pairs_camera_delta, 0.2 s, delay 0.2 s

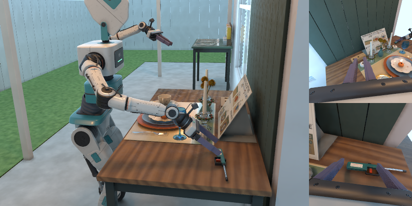R 282 194 1394, 79 60 11, -11 31 -95, 118. L 106 -418 2160, 73 56 -39, -60 26 -75, 20. Base. Camera 679, -3 -95 -31

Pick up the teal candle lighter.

R: position x=+4 y=+30 z=+10 rotation rx=-0.1 ry=+0.0 rz=+0.0 | L: position x=+0 y=+0 z=+0 | base forward=+0 left=+0 turn_left=+0.0
